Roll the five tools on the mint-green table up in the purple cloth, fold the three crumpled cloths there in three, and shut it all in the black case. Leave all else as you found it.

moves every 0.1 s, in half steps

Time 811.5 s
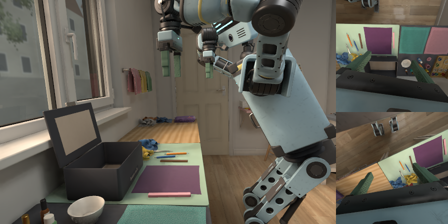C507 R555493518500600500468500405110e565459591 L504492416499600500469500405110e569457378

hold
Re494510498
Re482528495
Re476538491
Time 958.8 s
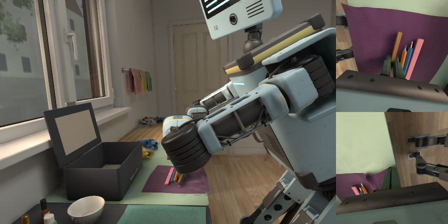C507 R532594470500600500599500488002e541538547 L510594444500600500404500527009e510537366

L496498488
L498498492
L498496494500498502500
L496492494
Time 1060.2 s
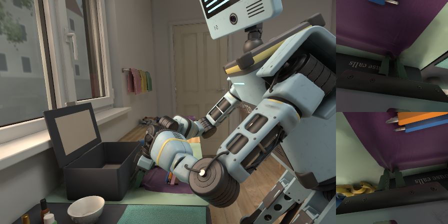C507 R475593474458591505488500401016e549562527 L465594433458591505489500401016e526558364

R510468500500498500500 L510470496500500500503
R514462497502494498500 L514462493
R518470495504488496500 L518466491498502500500
R518480493506480492500 L516470489
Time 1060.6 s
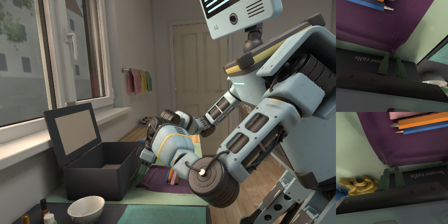C507 R478586474460591504495502400016e548560528 L468586431458591505488500401019e525557362

R518488491508472490500 L516476489500502500500
R516490489508470490500 L514480487
R516492489508470488500 L513484485500502500503
R516494487510470488500 L511484484
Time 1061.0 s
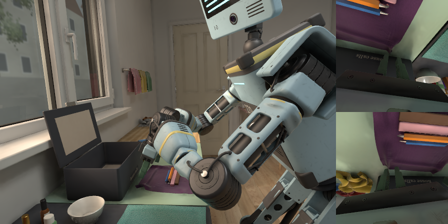C507 R482584471467594501517507402016e546558528 L471582428458591505486500401022e525557359

R515494483510472488500 L509486484500502500500
R515496481508472488500 L509488484
R511496482508470490500 L509490484500502498500
R511496482508470490500 L511490486e499494480
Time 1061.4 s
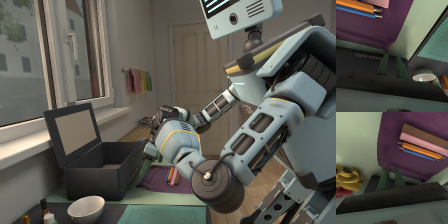C507 R485583467475597501539511409016e542555527 L473579425459591506485500401022e526557356

R511496482508470488497e478482493 L511492486500502500500
R509498484508470488497e478478493 L511494486
R507498484508470488500e478474493 L514496487500502500503
R507500484508472488500e478474491 L516498487
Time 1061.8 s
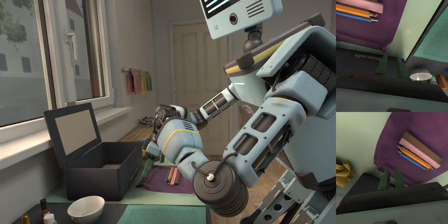C507 R487583464483599502559511420013e537550525 L476578422458591507484500401025e527556352

R505502484506472490500e478474493 L518498489500502500500
R505502484504470490500e482480495 L522500491500504502500
R503502484502468490500 L526500491
R503506484500468490500 L528500491500502502500
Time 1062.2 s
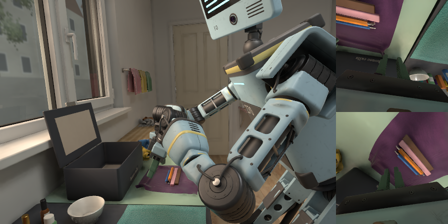C507 R488583460490600501577508436013e533546524 L481578420457590508482500402025e529557349

R503508484498468490500 L530500491500502502503
R503510484498470490500 L534502493500504502500
R503512484500470490500 L536500493500504502504
R503514484500468490500 L538500493500504502500
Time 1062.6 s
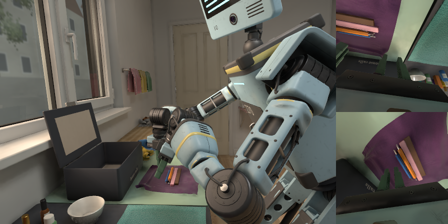C507 R488586457498600499590501456013e532545521 L488578418456589509479500402029e532558345

R501516484500468490500 L540500493500502502500
R501514484500472492500 L538500495500502502500
R501512486500476494500 L534500495500502502500
R502510490498484494500 L524500497500502502500
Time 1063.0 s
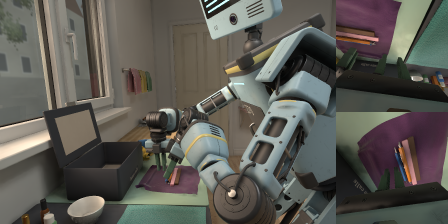C507 R489589454504600499597496474013e530544518 L496578417454588510478500402029e536560342

R500508494498490496500 L516502497
R500504498500494498500 L508502500
hold
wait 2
R500502500
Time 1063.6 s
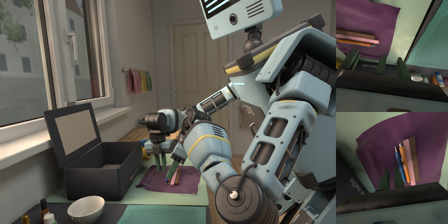C507 R489589453506600499597494478013e530544516 L497578417454588510478499403029e537560342

R500506500
R500512500
R498516500
R498516502
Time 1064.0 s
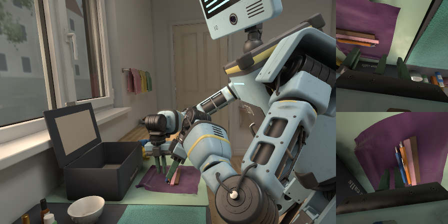C507 R489591453506600499597494478013e530545516 L497578417454588510478499403029e537560342

R500516502500500502500
R500512500
R500506500
R500502500
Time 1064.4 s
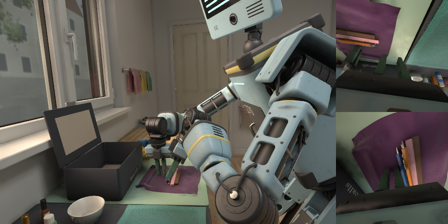C507 R488594453505600499597495478013e531546516 L497578417454588510478499403029e537560342

hold
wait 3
R500502500
R500504500
R500504500
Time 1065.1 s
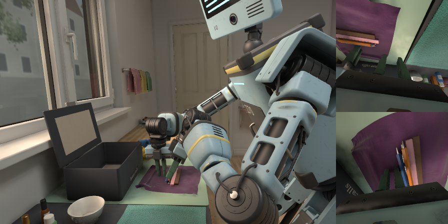C507 R488594453505600499597495478013e531546516 L497578417454588510478499403029e537560342

R500504500500502500505
R502504500
R504504500500500500507
R506504500
